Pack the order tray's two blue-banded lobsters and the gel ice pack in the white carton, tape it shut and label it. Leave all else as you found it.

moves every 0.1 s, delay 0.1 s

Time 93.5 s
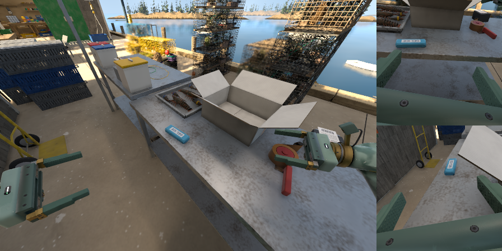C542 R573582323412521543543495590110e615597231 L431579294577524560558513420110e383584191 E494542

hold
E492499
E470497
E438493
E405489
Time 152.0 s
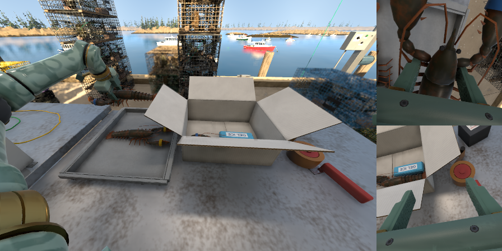C538 R597532299506564576600500492078e624516195 L413567396502590543505457590052e386535307 E531538

hold
hold
L501479493504500500500
L503461487509500500500
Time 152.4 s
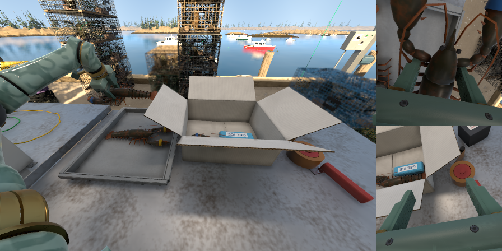C538 R597532299506564576600500492078e624516195 L412566396503590545505455589052e385535306 E531538

L506453484510500499500
L510455485509500499500
L522461487508501499500
L535470489507501500500
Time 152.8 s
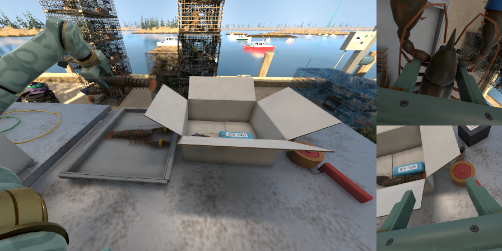C538 R597532299506564576600500492078e624516195 L414549390503583556504444583052e383536303 E531538

L546481491504500500500
L552491494502500500500
L554496496
L553498496
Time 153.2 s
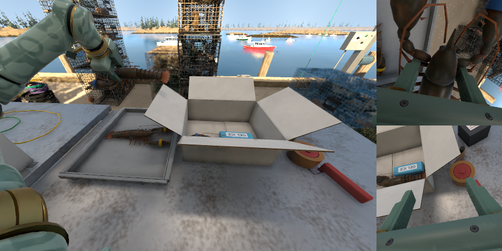C538 R597532299506564576600500492078e624516195 L433541387503579561504438579052e387531307 E531538

L554498495
L553497495e528481518
L553497495e532480518
L554497495e534482517
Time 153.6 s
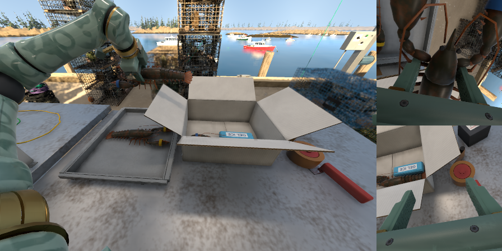C538 R597532299506564576600500492078e624516195 L456541386503579561504439579052e398523315 E531538

L553498496e537483516
L553497496
L553497495
L553497495
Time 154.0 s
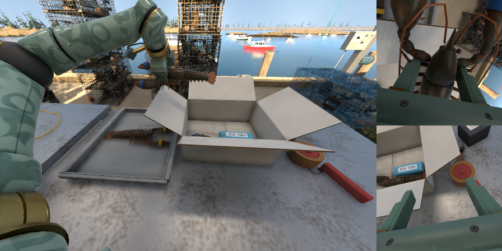C538 R597532299506564576600500491078e624516195 L480541385503579561504439579052e414516323 E531538

L553497496
L552497496
L552497496
L552498496
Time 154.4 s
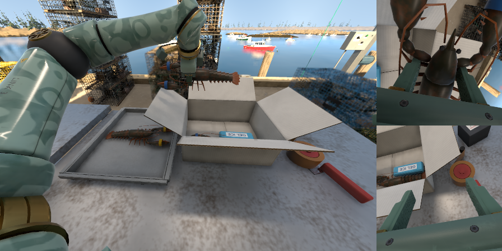C538 R597532299506564576600500491078e624516195 L503541383503579561504439579052e434512327 E531538

L551503496499501500500
L547510497497501500500
L536522499495500500500
L525533501493500500500
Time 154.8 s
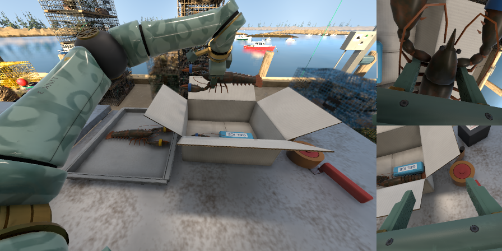C538 R597532299506564576600500491078e624516195 L526544382503581559505441581052e456512328 E531538

L513540503491500500500
L504542504490500501500
L499542504490500501500
L498541503491500500500
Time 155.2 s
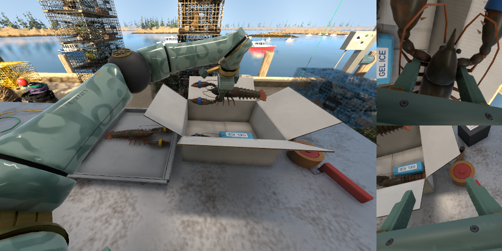C538 R597532299506564576600500492078e624516195 L533561383502588547505453588052e466522328 E531538

L499539503492500500500
L499539503492500501500
L499537504493500501500
L499536504494500501500
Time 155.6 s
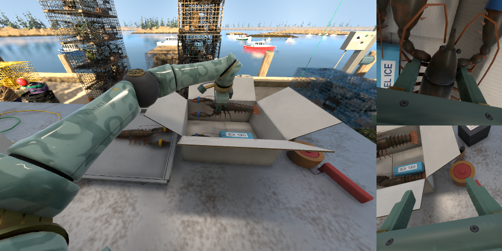C538 R597532299506564576600500492078e624516195 L533578385502593536505464593052e470532329 E531538

L499533503495500500500
L499529501496500500500
L500524500
L500521499
